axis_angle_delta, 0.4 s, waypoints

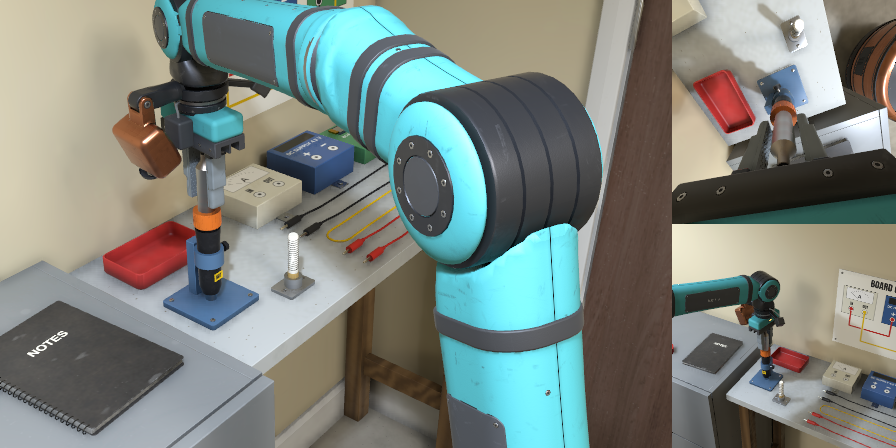R 639 -434 173, 0 0 -100, -93 37 0, 33. Camera 83 458 723, 33 -80 -50, -92 -40 3

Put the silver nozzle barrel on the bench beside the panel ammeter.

position: 0.0 -0.1 -0.1; rotation: 0.00 0.00 -1.00 55.1
